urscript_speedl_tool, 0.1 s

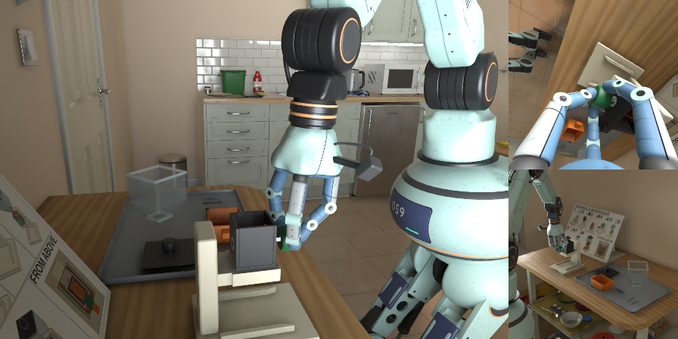R 64 222 453, -6 100 -1, -98 -6 -20, 20, tips 0 -2 145, 22 12 146, -23 14 146. Base. Camera 361, 0 28 96, 100 -1 0

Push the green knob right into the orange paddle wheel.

speedl(in_tool([0.000, 0.034, 0.004, 0.00, 0.00, 0.00]), a=5)
rq_move(246)
set_thumb([0.000, 0.000, 0.000])
set_index([0.000, 0.000, 0.000])
set_middle([0.000, 0.000, 0.000])
set_base([0.000, 0.000, 0.00])
